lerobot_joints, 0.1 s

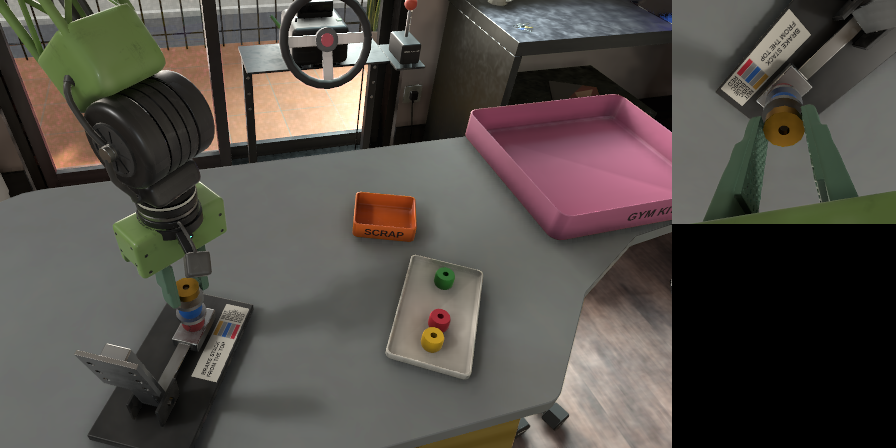R joints 4 50 90 0 41 -169, 948 -65 94, 0 0 -100, -27 -96 0, 31. Torso joints 723. Base. Camera 1290 -365 613, -31 67 -67, 88 47 5
{"j1.pos": 4.1, "j2.pos": 49.6, "j3.pos": 89.8, "j4.pos": -0.1, "j5.pos": 40.6, "j6.pos": -168.6, "grip.pos": 30, "t1.pos": 722.9, "forward.pos": 0.0, "left.pos": 0.0, "turn_left.pos": 0.0}

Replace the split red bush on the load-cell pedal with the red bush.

{"j1.pos": 4.1, "j2.pos": 49.5, "j3.pos": 89.7, "j4.pos": -0.1, "j5.pos": 40.8, "j6.pos": -162.6, "grip.pos": 44, "t1.pos": 723.0, "forward.pos": 0.0, "left.pos": 0.1, "turn_left.pos": 0.0}
